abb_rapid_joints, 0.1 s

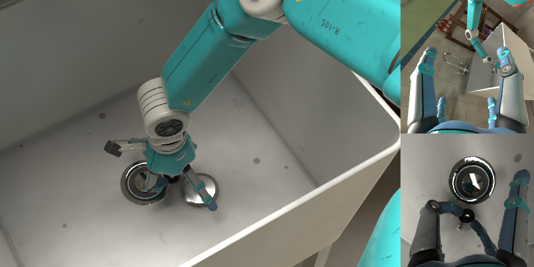R joints 54 56 -108 71 -89 33 -34, 393 -446 36, -1 0 -100, -45 -89 1, 23, tips 0 -19 111, 93 0 111, 0 17 111, -92 0 112. L joints 39 22 -7 99 109 -79 23, 436 66 531, -16 -98 -7, -94 18 -31, 126, tips 0 73 123, 73 0 123, 0 -73 123, -73 0 123. Torso joints 426. Camera 201 48 1056, 14 -49 -86, -97 -25 -1
T_ROB_R: MoveAbsJ [53.8,56.3,-107.5,71.0,-89.5,32.8,-33.9], vmax, fine, tool0;
T_ROB_R: g_MoveTo 22.6;
T_ROB_R: Set_thumb [0.0,-18.6,110.6];
T_ROB_R: Set_index [93.3,0.0,111.2];
T_ROB_R: Set_middle [0.0,17.3,110.8];
T_ROB_R: Set_ring [-92.3,0.0,112.1];
T_ROB_L: MoveAbsJ [38.8,21.9,-7.4,99.0,109.4,-79.3,23.3], vmax, fine, tool0;
T_ROB_L: g_MoveTo 126.1;
T_ROB_L: Set_thumb [0.0,72.7,123.1];
T_ROB_L: Set_index [72.8,0.0,123.1];
T_ROB_L: Set_middle [0.0,-72.8,123.1];
T_ROB_L: Set_ring [-72.8,0.0,123.1];
Set_torso [426.0];

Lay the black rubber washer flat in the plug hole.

T_ROB_R: MoveAbsJ [53.0,51.8,-104.6,62.6,-84.8,35.3,-38.2], vmax, fine, tool0;
T_ROB_R: g_MoveTo 7.8;
T_ROB_R: Set_thumb [0.0,-16.6,109.4];
T_ROB_R: Set_index [95.1,0.0,109.5];
T_ROB_R: Set_middle [0.0,14.0,109.2];
T_ROB_R: Set_ring [-93.8,0.0,110.9];
